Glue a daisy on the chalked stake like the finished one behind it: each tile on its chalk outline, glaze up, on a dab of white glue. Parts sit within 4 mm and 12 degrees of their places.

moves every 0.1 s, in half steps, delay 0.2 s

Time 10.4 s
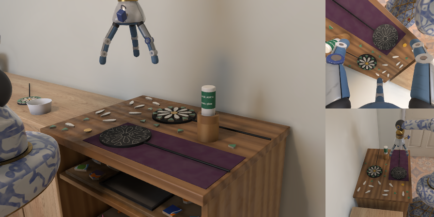C517 R478530478501600500419501559142t500418647i571541647m429541647e404457443

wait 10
B499497494
B495490481
B492483469
B492483469
B495489479
B500494494
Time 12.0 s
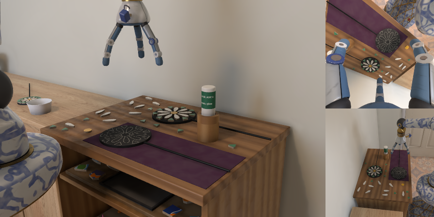C517 R484530467501600500423501564142t500418647i571541647m429541647e409457436

B506490501
B508486501
B506489500
hold
hold
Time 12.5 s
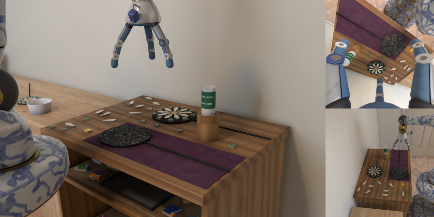C517 R491530462500600500424501565142t500418647i571541647m429541647e414457434

hold
hold
hold
R497502510
R496506520
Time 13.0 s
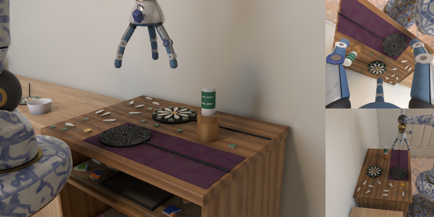C517 R491530462501600500424501565142t500418647i571541647m429541647e414457434

R495512538500502500500
R492518556500504500500
R490526576498506501500
R487530594498508501500
R484534606500508500500
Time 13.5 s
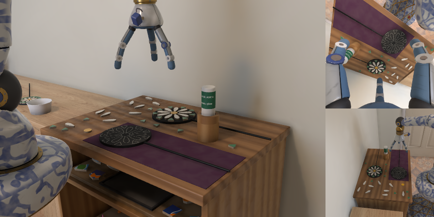C517 R489533472501600499426501567142t500418647i571541647m429541647e418457437

R482536613500508500500
R483538616500508500500
R485538616500508500500
R483538616502508501500
R483538616502508501500
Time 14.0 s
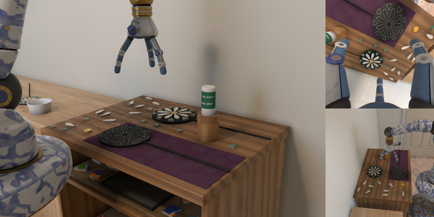C517 R484543503500600497431502573142t500418647i571541647m429541647e428463451

R484538618500508500500
R484538618500508500500
R485536616500508500500
R485538614500508500500
R485546614502508501500
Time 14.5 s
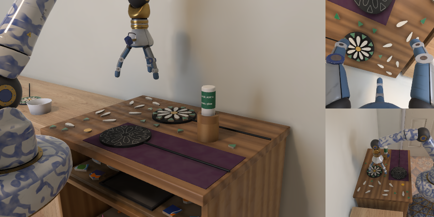C517 R479554535499600496437502578142t500418647i571541647m429541647e437476473

R487556609502506501500
R490568583500506500500
R493580560501508498500
R498574535502508499500
R500562515502506501500
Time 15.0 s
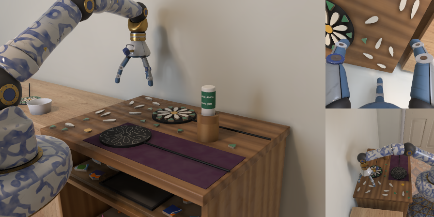C517 R475569562498600495443503582142t500418647i571541647m429541647e440500494

R501544504
R502526501
R502510501
hold
hold
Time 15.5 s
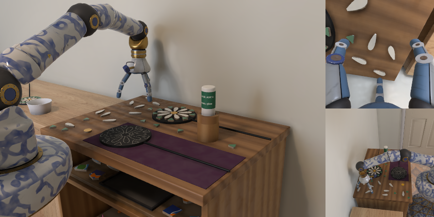C517 R474582566497600495446502584142t500418647i571541647m429541647e441506496

hold
R496510499498502499500
R494522500
R496522501
R498516499
R497508495
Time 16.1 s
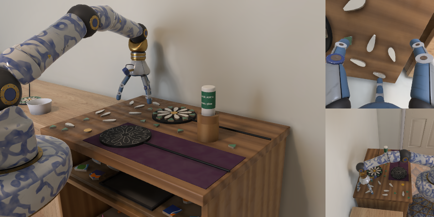C517 R474585566498600495447503585142t500418647i571541647m429541647e441507497

R495504490
R489502480500500500500
R484500470
R481500465m504498502
R482500463
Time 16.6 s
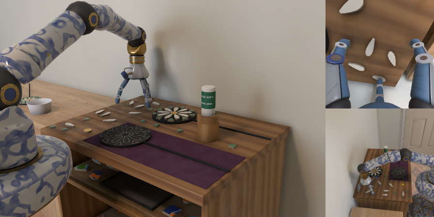C517 R472587563498600496447503585142t500418647i571541647m426543645e440500494

R484500470m505497502
R489500480
R495498490m505497502
R499492496
R500480500
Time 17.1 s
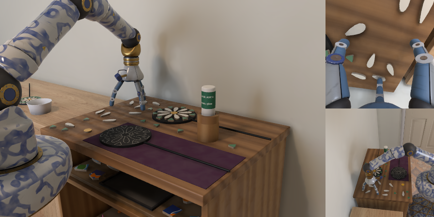C517 R468587556498600496447502585142t500418647i571541647m429541646e438492489

R500470500m500500501
R500478500m498501500
R500492500m498501499
hold
hold
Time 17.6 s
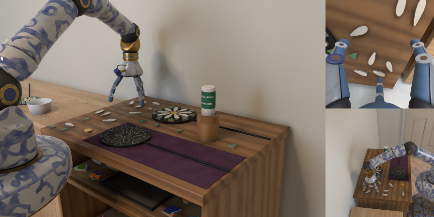C517 R468582555498600495447503585142t500418647i571541647m430540648e438491489

R500492500500502500500
R504484499
R522484488500506500500
R543488473499510502500
R563494462499514502500
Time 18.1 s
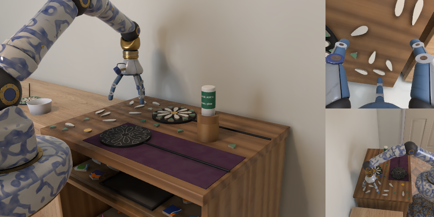C517 R469580555498600495448503585142t500418647i571541647m430541647e438490488

R580498455500518500500
R590498447500518500500
R595498444498518501500
R598500443498520501500
R598500443500520500500
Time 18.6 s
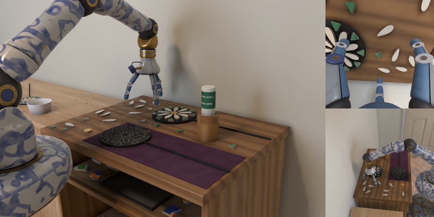C517 R489578543496600495462503592142t500418647i571541647m430541647e448492482

R596500443500518500500
R596500443498518499500
R592502448498518499500
R582502453498518499500
R568506461498516499500
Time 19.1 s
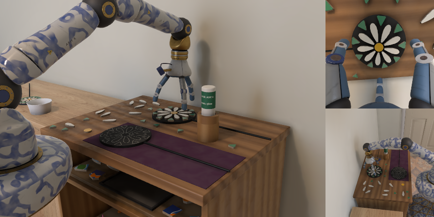C517 R517579527494600495479504598142t500418647i571541647m429541647e462502477

R553510470500512500500
R530512484500508500500
R512512493
R502508499500502500500
hold
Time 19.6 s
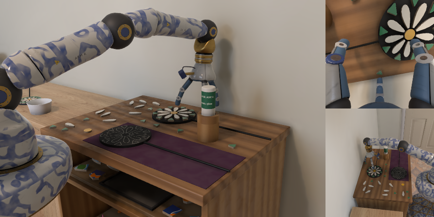C517 R531581519493600495491504599142t500418647i571541647m429541647e469514475

hold
hold
hold
R495510503
R493522504
R495522503
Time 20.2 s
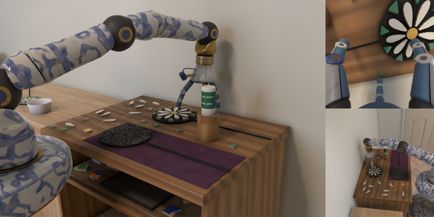C517 R531582519493600495492504600142t500418647i571541647m429541647e469514475

R498516501
R495508496
R493504490
R487502482498500499500
R481500474
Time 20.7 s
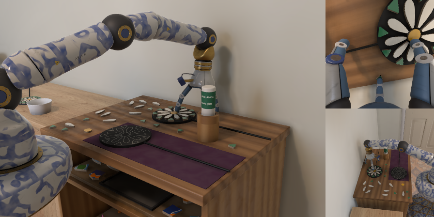C517 R529586519493600495492504600142t500418647i571541647m428542646e468511474

R476500468
R477500466m503498502
R481500472
R485500479
R493498490m504498502
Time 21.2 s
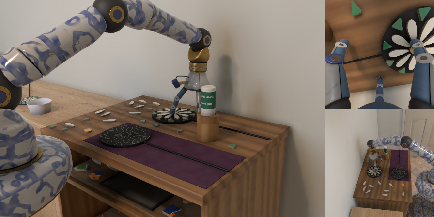C517 R524586512494600495491504600142t500418647i571541647m427542646e464498470

R499494498
R500480500m503498501
R500470500
R500478500m499501499
Rm498501499
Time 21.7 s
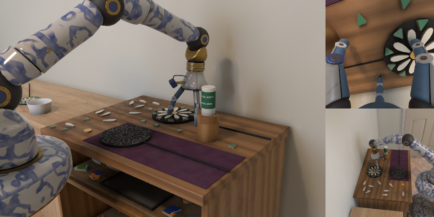C517 R523583510494600495491505600142t500418647i571541647m431540648e463495469

Rm498501499
R500498500
hold
R500490500
R500480500501500502500t500503500i498499500m502499500
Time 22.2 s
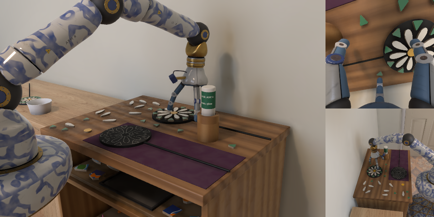C517 R523581510493600495491505600142t500418647i571541647m430541647e463495469

R500462500t500509500i493496500m507496500
R500444500t500512500i490494500m510494500
R500424500t500510500i491495500m510494500
R501406498t500507500i491495500m509495500
R505398483500498500500t500506500i491495500m509495500
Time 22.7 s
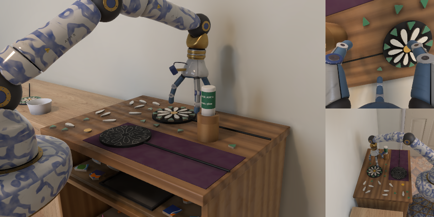C517 R523571510492600495491504600126t500429647i562536647m438536647e461492467

R509402463t500505500i491495500m509494500
R516422432501500498500t500506500i491495500m509494500
R523452407503500497500t500507500i491495500m510494500
R524480397504500495500t500508500i491494500m510495500e484458449
R523498398504502493500t500508499i490494499m510495497e480462453
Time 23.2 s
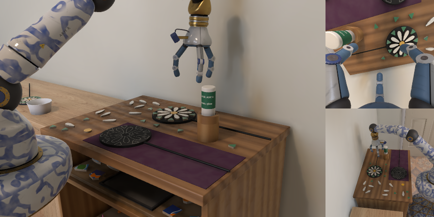C517 R526547498494600496491503600099t500439647i549528647m452527647e459484458

R519506414504502493500t500508500i490494495m510494493
R515512436504500495500t500508500i490495492m505497496
R510516459t500508500i495498495m504497495
R504518480t500511494i498499496
R502512494t500508496i497498499m503498499
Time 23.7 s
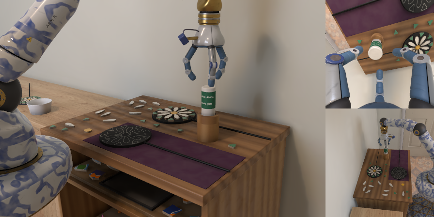C517 R531547476499600500491499600068t500452647i533519641m466520642e455477448

Rt500511499i486492494m514493494
Rt500502497i500500499m500500499
Rt500504497i498499500m502499500
R499502502t500496499i507504502m493504502
R499512504501500498500t500500498i503501500m498501500
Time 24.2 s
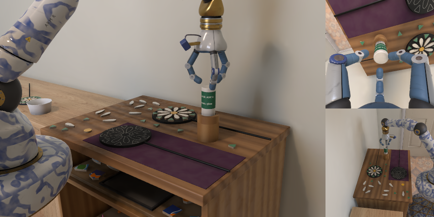C517 R532549474499600500491500600049t500464642i527516637m473515637e456477448

R498524506t500499498i504502500m497502500
R499542504m498501500
R499556502
R500554500
R500544500
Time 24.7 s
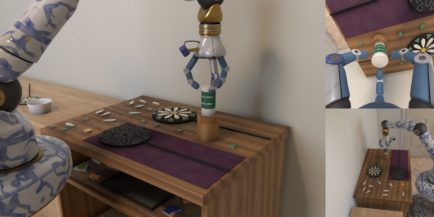C517 R532557475500600500491500600056t500463639i532518638m469518638e456478449

R498530499
R500518500
hold
hold
Rt500502498i497499497m502499497
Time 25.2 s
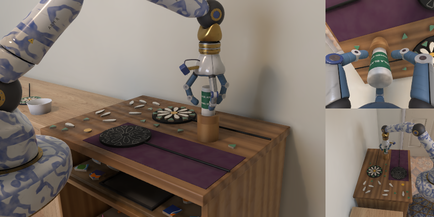C517 R532566475500600500491500600057t500463639i532518638m468518638e458479449

Rt500505494i495497495m504498494
Rm504498495
Ri496498497m504498497
Rt500501499i497498499m504498499
Rt500501500i496498500m504498500
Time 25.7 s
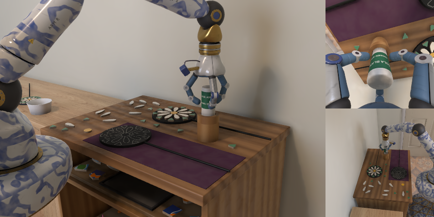C517 R532566475500600500491500600047t500468633i527516633m473516633e458479449

Rt500502500i495497500m504497500
Rt500503500i495497500m504497500
Rt500503500i499500500m504497500
Rm501500500
Ri499499499m501500499
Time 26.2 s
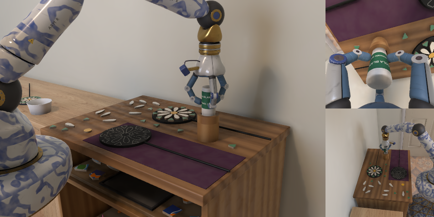C517 R532566475500600500491500600037t500471633i522513633m478512633e458479449

Rt500503499i495497498m504498498
Rt500506498i492495496m507496496
Rt500505498
hold
hold
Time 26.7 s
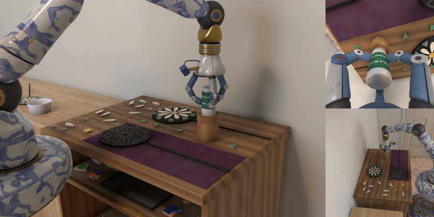C517 R532566475500600500491500600034t500472633i521512633m479512632e458479449

R500490500
R498476499
R498456499
R498440499
R487424502t500505497i493496496m506496497
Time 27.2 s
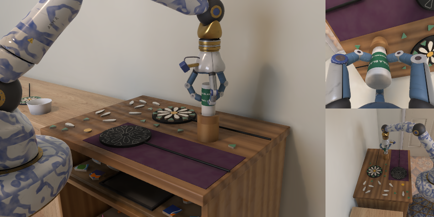C517 R531561475500600500491500600034t500472633i521512633m479512632e457478449

R467420505t500506497i492496496m507495496
R431444507498500499500i491495495m508495496
R400472508
R386488511
R386496511i492495496
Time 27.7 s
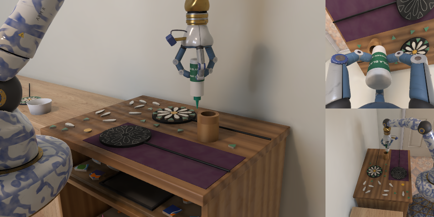C517 R517545477501600500491500600034t500473633i520512632m479512632e442467446

R384500512
R382502513
R384510512
R391522510
R410542507
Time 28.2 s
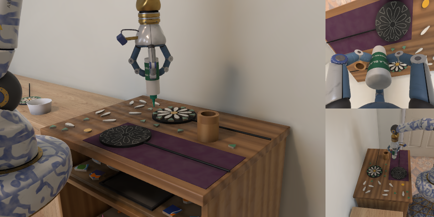C517 R485546480502600500491500600034t500473633i520512632m479512632e418458438

R436562506
R463566504
R483556501
R494540500
R500522500
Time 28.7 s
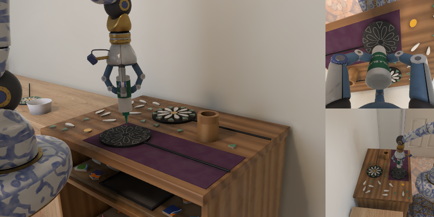C517 R470561481501600500491500600034t500473633i520512632m479512632e414457437

R501508498
hold
hold
hold
R499500504500502500500
R498504508
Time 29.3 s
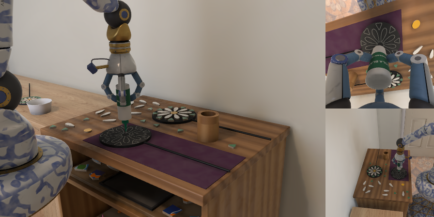C517 R470564481501600500491500600034t500473633i520512632m479512632e415457438

R500510506
R499514502
R500510500
hold
R506488500
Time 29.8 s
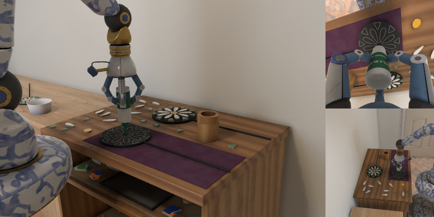C517 R470567482500600500492500600034t500473633i520512632m479512632e417458440

R517478499
R540486499
R557500498
R544512498
R519516499
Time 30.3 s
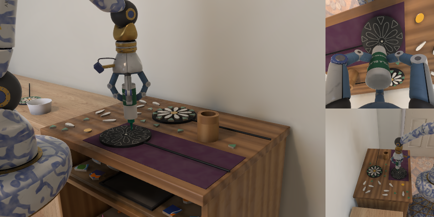C517 R478564482500600500492500600034t500473633i520512632m479512632e421459441

R504510499500500500500
R502500501
R503488503
R508480509
R520486523
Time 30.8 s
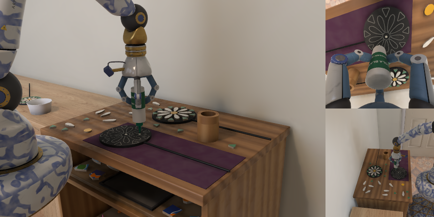C517 R481566482500600500492500600034t500473633i520512632m479512632e424460443

R530500532
R522512523
R509516511
R501508502
R500500500t500507496i493494496m508496496
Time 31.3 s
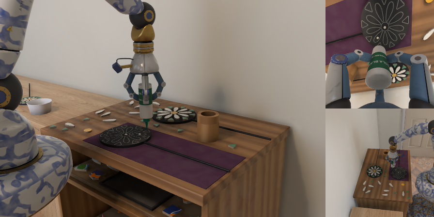C517 R486566488500600500492500600034t500473633i520512632m479512632e429462446

R496488501
R487480500
R470486504
R457498506
R467510505
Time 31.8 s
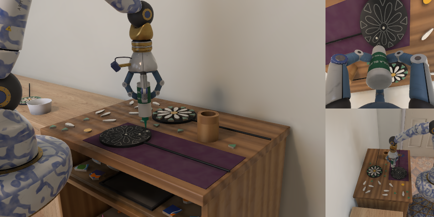C517 R482564488500600500492500600034t500473632i521512633m479512632e426461445

R485516502
hold
hold
R501488504
R502480513
